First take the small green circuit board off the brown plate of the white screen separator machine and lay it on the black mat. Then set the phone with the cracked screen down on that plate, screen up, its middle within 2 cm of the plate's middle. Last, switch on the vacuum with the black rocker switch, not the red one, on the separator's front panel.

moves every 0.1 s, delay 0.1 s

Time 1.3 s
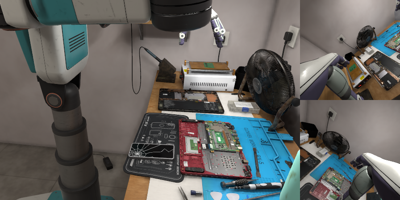C529 R540544422500600500599500486093t515490622i521603619m504605623r487605619l472601598e510507344 L524533525500600500401500514093t515510622i521397619m504395623r487394619l472398598e445541552

hold
Lm500501500
Li498500500m500515501r500508502l500502501
Li496500500m500539494r500536501l501519507
Li495500500m501558477r501558485l504543503
Lm502552466r503562465l509561482
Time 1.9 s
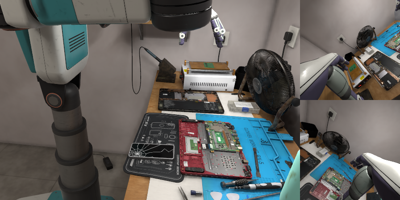C529 R540544422500600500599500486093t515490622i521603619m504605623r487605619l472601598e510507344 L524533525500600500401500514086t515510622i519397619m504421622r487416622l472409603e445541552

Lm502531470r504540462l509550468
Li499500500r503517471l507527470
Lm501503493l503508483
Lm500501497
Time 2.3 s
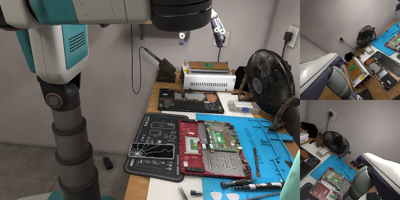C529 R540544422500600500599500486093t515490622i521603619m504605623r487605619l472601598e510507344 L524533525500600500401500514065t515510622i516397619m506463588r491468581l481467574e445541552

R500500492e497497492 L501503492500501498500t500496500i500503501r500501497l501501497
R501500481500501499500e492489481 L503507481501503495500t500492500i500506502
R502500467500503499500e487490471 L505517474502505491500t500490500i500509503l501500499
R502501457500503499500 L508528472502507487500t500489500i499510503
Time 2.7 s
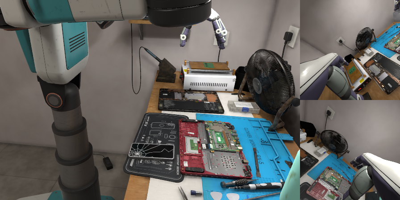C529 R541544417501600500599499485093t515490622i521603619m504605623r487605619l472601598e508505340 L525536519505600501402505517058t515505622i516401620m506463587r491469579l481468571e444542551

R502502453500503499500 L512538475502507484500t500490496i499510497
R503501451500503498500 L513542481502506483500t500489489i499511491
R502501451499504498500 L514545486502505483500t500490487i500509489
R502501451499504498500 L517547489502504484500t500498495i500504493
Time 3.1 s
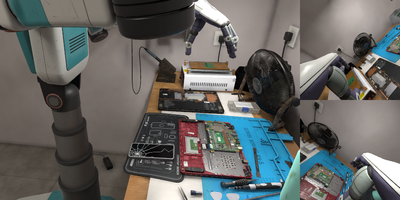C529 R541545395503600500598497480093t515490622i521603619m504605623r487605619l472601598e498506322 L531553509529596502408527527037t515490616i515415616m506463587r491469579l482468571e435558543

R503502451499503499500 L521547493504502486500t500498496i501503493
R504502451500503499500 L525545498506500488500t500497498i500501500r500500499
R503501454500503498500 L531539503509497493500t500490497i501508500m500501497r500501497l501500498
R502501458499503498500 L538531509512494498500t500499498i500501499m500501500r500500499l501500500
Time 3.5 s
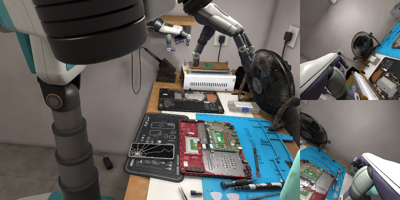C529 R542546373506600499597494475093t515490622i521603619m504605623r487605619l472601598e484508306 L542573507547588508415542531030t515486610i515418610m506463587r491469578l482468571e426573530

R502501471 L541521515514493502500t500496500i501506498m500501499r500500498l501500499
R501500488500501500500 L541513518515492506500t500493499i501509496m500502496r500501496l501501497
L539508520515491508500t500502500i500498500m500499501r500500501l500500501
L537506522514490508500t500499499i500500499m500500499r500500499l501500500e548496498
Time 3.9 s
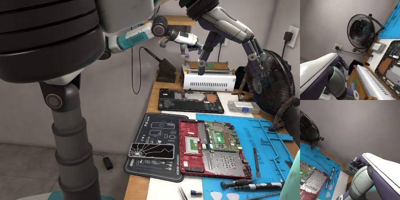C529 R543546363507600499596493473093t515490622i521603619m504605623r487605619l472601598e474510299 L562582514539586534409530530018t515479608i516427608m506465583r492469576l482469568e448576529

L535506523514490508500t501502497i500496497m500499503r500499502l500499502
L533509525514491509500t500503499i499496499m500499502l500499502
L531514527513491509500t500504500i499495500
L529518529512492509500
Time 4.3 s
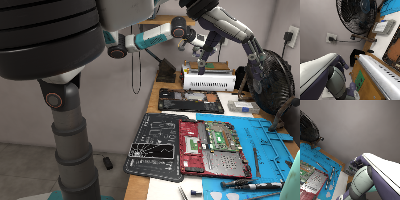C529 R543546363507600498596493472093t515490622i521603619m504605623r487605619l472601598e474509299 L574585523524581554404514522025t516483607i516422607m506464586r492468578l482468570e463574527

L524520526510494509500
L518518522507495507500t500501500
L511513515504496504500
hold
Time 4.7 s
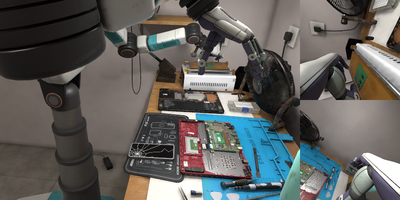C529 R543546363507600498596493472093t515490622i521603619m504605623r487605619l472601598e474509299 L584593533510575565401501515029t516485608i516419608m506464587r492468578l481468571e476572523

hold
L499499501
hold
hold
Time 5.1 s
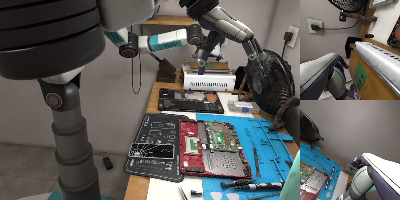C529 R543546363507600498596493472093t515490622i521603619m504605623r487605619l472601598e474509299 L585594534509574566401500514029t516485607i516419608m506464587r492468578l481468571e478572522

L499499501
hold
hold
L500501501
L501507506498501500500
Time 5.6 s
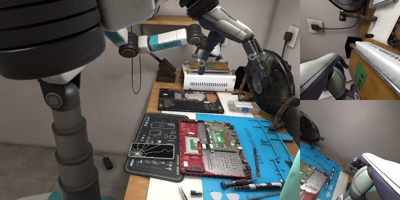C529 R543546363507600498596493472093t515490622i521603619m504605623r487605619l472601598e474509299 L584594535509574566401500514029t516485607i516419608m506464587r492468578l481468571e477572523

L501513510495501501500
L500514511495500501500
L500512507497500500500
L500509503
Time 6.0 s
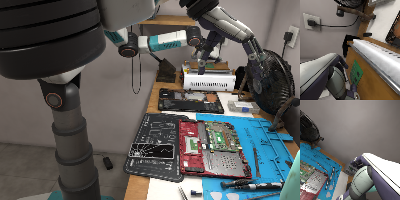C529 R543546364507600498596493473093t515490622i521603619m504605623r487605619l472601598e474509299 L585599538509578562401500515029t516485607i515419608m506464587r492468578l481468571e477572523

L499506501
L500503500
hold
hold
Lt502498499i501502497
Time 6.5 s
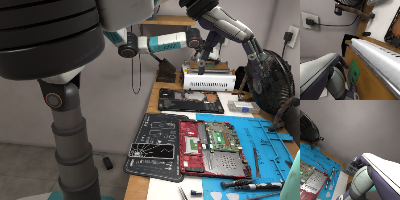C529 R543546363507600498596493472093t515490622i521603619m504605623r487605619l472601598e474509299 L585601539509579561401500515029t514485607i516419608m506464587r492468578l481468571e477572523

Lt502495498i501505497
Li501505498
Lt502496498i500504499
Lt502496498i500505500
Lt502496499
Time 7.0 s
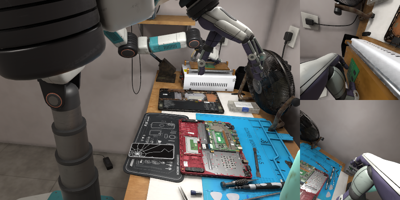C529 R543546363507600498596493472093t515490622i521603619m504605623r487605619l472601598e474509299 L585601539509579561401500515021t515480605i516424605m506464587r492468578l481468571e477572523

Lt501499500i500501500l501500500
Lt500497500i501504499m500501497r500501497l501500498
Lt500496499i501505498m500502496r500501496l502501496
L499497500i501506498m500502496r500501496
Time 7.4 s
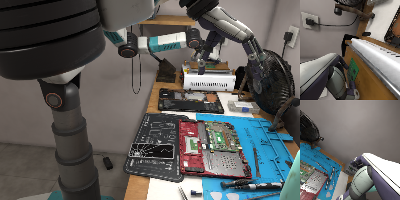C529 R543546363507600498596493472093t515490622i521603619m504605623r487605619l472601598e474509299 L585601539509579561401500515020t516479605i516424605m506464586r492468578l482468570e476572523

L499493500m500502496r500501496l502501496
L500490500m500502496r500501496l501501496
L500490500m501501496r500501496
L500489500m501501496r500501496l501500497
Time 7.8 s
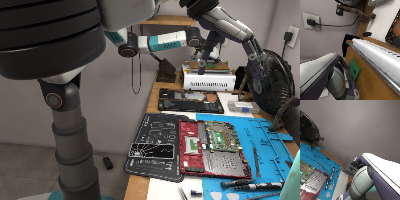C529 R543546363507600498596493472093t515490622i521603619m504605623r487605619l472601598e474509299 L585599539509579561401500515019t516479605i516424605m506466581r492470573l483469565e477571523

L500489500m501501496r500501496l501500497
L500493500m500501496r500501496
hold
Lm500500497r500500496l500499499
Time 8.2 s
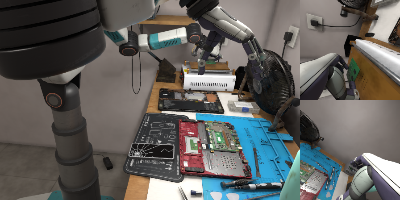C529 R543546363507600498596493472093t515490622i521603619m504605623r487605619l472601598e474509299 L585595539509579561401500515018t516479605i516424605m507468576r492471569l483470561e477570524

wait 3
L499499499
hold
hold
L500500500
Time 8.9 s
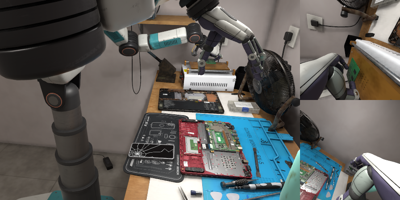C529 R543546363507600498596493472093t515490622i521603619m504605623r487605619l472601598e474509299 L585595539509579561401500515018t516479605i516424605m507468573r492471566l483469559e477570524

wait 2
L497492488500502500500
L493484475500505499500
L489482463501509499500
L486485456502512498500
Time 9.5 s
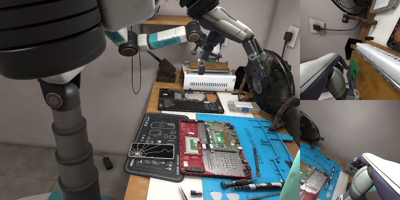C529 R543546364507600498596493472093t515490622i521603619m504605623r487605619l472601598e474509299 L584592533512578561402501518018t516479605i516424605m507468573r492471566l483469559e476571525

L484488453502514498500
L483491451502515498500
L482493451502516498500
L481495452501516498500
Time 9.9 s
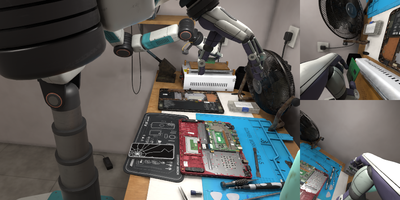C529 R543546363507600498596493472093t515490622i521603619m504605623r487605619l472601598e474509299 L577586513527576559408503538018t516479605i516424605m507468573r492471566l483469559e471573526

L481496453501517498500
L480497453501518498500
L479500453500518498500
L478501455500517498500
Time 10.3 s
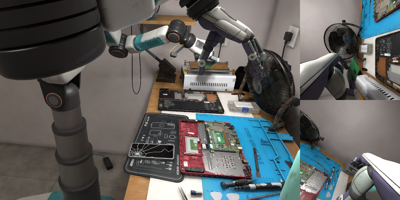C529 R543546363507600498596493472093t515490622i521603619m504605623r487605619l472601598e474509299 L568584491544573552421505561018t516479605i516424605m507468573r492471566l483469559e465574527

L477503456500517498500
L477505457500518499500
L477506459499518500500
L476507461499518500500
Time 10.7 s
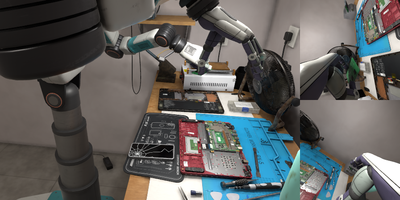C529 R543546363507600498596493472093t515490622i521603619m504605623r487605619l472601598e474509299 L558586471559572538440506580018t516479605i516424605m507468573r492471566l483469559e461574527

L474510463500519500500
L473512466500518501500
L473514468500518502500
L473517469500518502500
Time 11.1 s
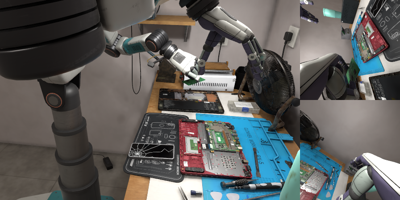C529 R543546363507600498596493472093t515490622i521603619m504605623r487605619l472601598e474509299 L547590454567572520465506593018t516479605i516424605m507468573r492471566l483469559e459573529

L471520470500518503500
L470522472501518503500
L470526474501518503500
L471530476502517504500
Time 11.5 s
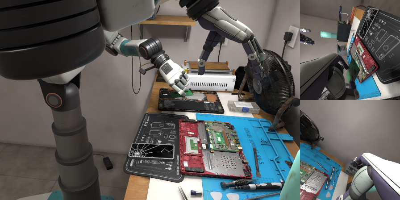C529 R543546363507600498596493472093t515490622i521603619m504605623r487605619l472601598e474509299 L534599440567574502492504600018t516479605i516424605m507468573r492471566l483469559e458572531

L472534479502515504500e500504496
L475535482502513503500
L480533487502510502500t499496499m500500499r500500498l501500500
L486528491501507502500
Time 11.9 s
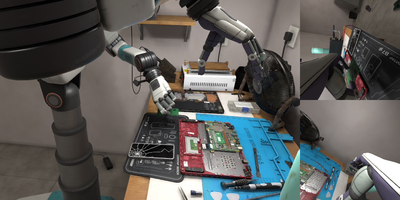C529 R543546363507600498596493472093t515490622i521603619m504605623r487605619l472601598e474509299 L521614430562577490515501599018t516479605i516424605m507468573r492471566l483469559e458573530

L491523494
L494518496500502501500
L496514497
L498511498
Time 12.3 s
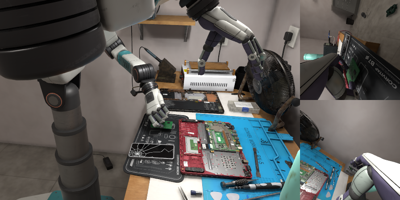C529 R543546363507600498596493472093t515490622i521603619m504605623r487605619l472601598e474509299 L516626427560579486522500597018t515479605i517424605m507468572r492471566l483469558e458575527

L499506499
hold
hold
L500499500t500497499i501504499
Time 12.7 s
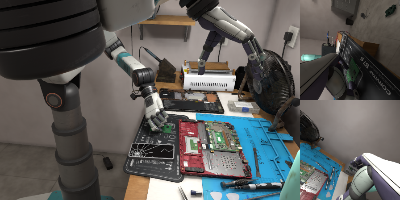C529 R543546363507600498596493472093t515490622i521603619m504605623r487605619l472601598e474509299 L516628426560579486522500597018t515479605i517424605m507468572r492471566l483469558e457576527

L500498500t500499500i500501500r500500499
L500497500t500501500i500499500r500500501
L500496500r499500500
L500494500t500501501i500498500r500500499
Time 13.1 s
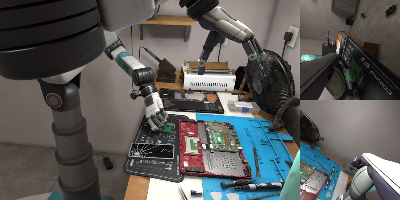C529 R543546363507600498596493472093t515490622i521603619m504605623r487605619l472601598e474509299 L516627426560579486522500597019t515479605i517424605m507468572r493471566l483469558e458576527

L500491499t500505502i499496503m500499507r500500503l499499504
L498486494501500503500t500505502i499497502m499498510r500499507l500500508
L496481486502499507500m499498510r499499505l500500505
L494480478502498512500i500499500m499497508r499499503l500500506
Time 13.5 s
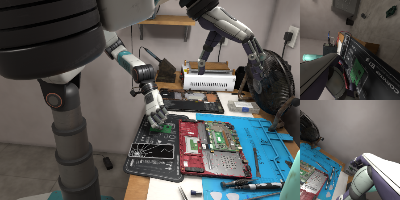C529 R543546364507600498596493472093t515490622i521603619m504605623r487605619l472601598e474509299 L515623425559580487522500597025t515483607i516420607m507467578r492471569l482469562e459576527

L493482473502497515500r499499503l500500504
L492484470502497516500m500498503l500500504
L491485470503497516500r500499503l500499503e521518462
L491488470503497516500m500500501r500499503l500499502e520516461
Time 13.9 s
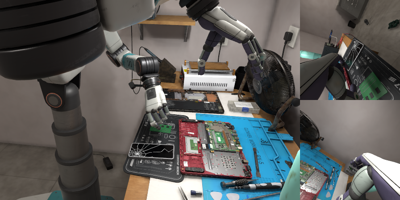C529 R543546363507600498596493472093t515490622i521603619m504605623r487605619l472601598e474509299 L512616414541591492518501598028t515485607i516419607m506464586r491470575l482469567e467583515

L492491470502498516500l500499502e519512462
L491497471501498516500l500499502
L490502472501497515500
L491505476502497513500
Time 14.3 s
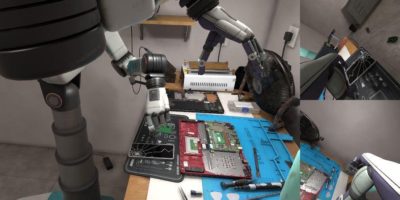C529 R543546363507600498596493472093t515490622i521603619m504605623r487605619l472601598e474509299 L506613401518598497514501599028t515485607i516419607m506464587r491469578l482468570e474588498

L493504481502498510500
L495502490
L498500497500500502500
hold
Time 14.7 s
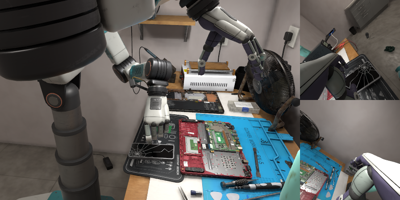C529 R543546363507600498596493472093t515490622i521603619m504605623r487605619l472601598e474509299 L503614393503600500511499599028t515485607i516419607m506464587r491468578l481468570e476590488

hold
R500500500
Lt501502502i500497504m500498504
Lt501508509i502489510m499486520
Lt501517513i503482511m499464533
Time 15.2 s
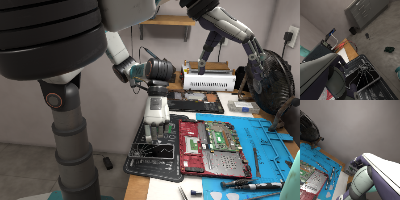C529 R543546364507600498596493472093t515490622i521603619m504605623r487605619l472601598e474509299 L502614393502600500511500599029t515485608i516419608m506464587r491468578l481468570e476590488

Lt500521511i504482507m500443531
L500500501t499517506i505491503m501450517
Li502495500m501464504
Li504498500m501482499
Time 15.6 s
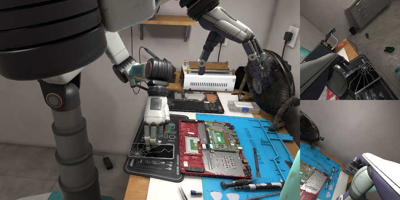C529 R543546364507600498596493472093t515490622i521603619m504605623r487605619l472601598e474509299 L503615393502600500512500599090t516507622i521399619m506407623r491468578l481468570e477590488

Lt500502500
hold
L500504499t500496500i501502501m500504500
L501514497500502500500t499494500i500504501m500506500
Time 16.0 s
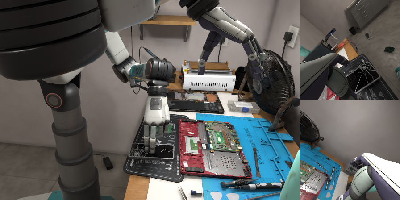C529 R543546364507600498596493472093t515490622i521603619m504605623r487605619l472601598e474509299 L503615393502600500512500599093t516510622i524397619m506395622r491468578l481468570e477590488

L502520496500503500500i500504501m500506500
L502520498t500495500i500502501m500505500
L500516499t500497500i500502501
L499511500t500497500i500504501m500503500
